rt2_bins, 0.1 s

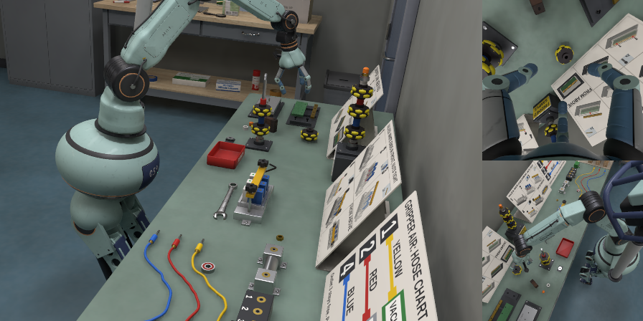R 479 382 212, 28 14 -95, 91 29 31, 87, tips 0 -52 147, 45 26 147, -45 26 146. Base. Camera 634 -1489 755, -16 89 -42, 97 21 8

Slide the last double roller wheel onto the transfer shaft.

0 135 131 112 126 130 127 97 128 128 128 128 128 128 128 128 128 128 128 128
